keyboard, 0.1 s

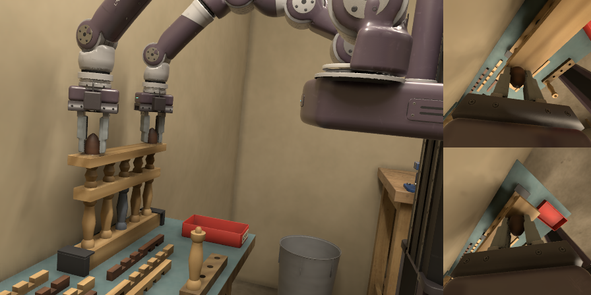R -184 122 1029, 0 100 0, 85 0 52, 31. L -261 121 776, 1 100 0, 98 -1 22, 30. Base. Camera 382, 1 13 99, 100 -9 0

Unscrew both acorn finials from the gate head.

R> e13 z10 L> e12 z11
